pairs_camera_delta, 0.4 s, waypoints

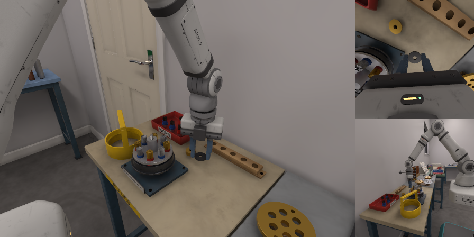R 68 105 589, 1 88 48, 96 12 -25, 34. Base. Camera 1243, -1 -88 -47

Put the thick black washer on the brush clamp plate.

position x=-86 y=-73 z=-31 rotation rx=-0.4 ry=-9.0 rz=-4.8 grip=-4
